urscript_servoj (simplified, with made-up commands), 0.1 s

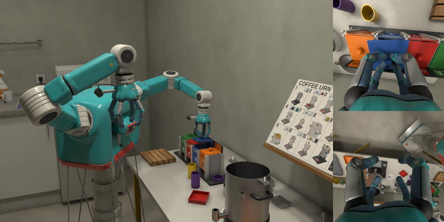R joints 110 99 -69 111 125 -114 -45, 312 -393 478, 0 0 -100, 0 100 0, 60, tips 0 -37 123, 36 0 123, 0 36 123, -36 0 123. L joints 67 87 -72 113 -81 74 -144, 403 374 190, -1 -12 -99, -100 7 0, 12, tips 0 11 123, 12 0 122, 0 -14 123, -13 0 123. Torso joints 453. Base. Camera 771 -1399 784, -30 92 -24, 95 30 -2
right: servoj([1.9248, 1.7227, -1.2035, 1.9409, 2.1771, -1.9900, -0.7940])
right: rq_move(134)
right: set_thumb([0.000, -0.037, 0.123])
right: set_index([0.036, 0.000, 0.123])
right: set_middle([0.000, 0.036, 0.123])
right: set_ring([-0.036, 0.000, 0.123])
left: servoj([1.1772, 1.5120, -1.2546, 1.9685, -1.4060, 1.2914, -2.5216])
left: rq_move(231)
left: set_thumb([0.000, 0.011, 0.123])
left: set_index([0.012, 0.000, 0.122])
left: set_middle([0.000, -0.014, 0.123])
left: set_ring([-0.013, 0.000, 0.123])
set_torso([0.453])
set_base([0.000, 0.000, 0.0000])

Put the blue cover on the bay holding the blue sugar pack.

right: servoj([1.9245, 1.7232, -1.2036, 1.9405, 2.1770, -1.9899, -0.7950])
right: rq_move(135)
right: set_thumb([0.000, -0.037, 0.124])
right: set_index([0.037, 0.000, 0.123])
right: set_middle([0.000, 0.037, 0.123])
left: servoj([1.1500, 1.4935, -1.2620, 1.9572, -1.4218, 1.2671, -2.5861])
left: rq_move(255)
left: set_thumb([0.000, -0.004, 0.114])
left: set_index([-0.007, -0.001, 0.111])
left: set_middle([-0.002, 0.010, 0.108])
left: set_ring([0.010, -0.001, 0.109])
set_base([0.000, 0.000, 0.0002])
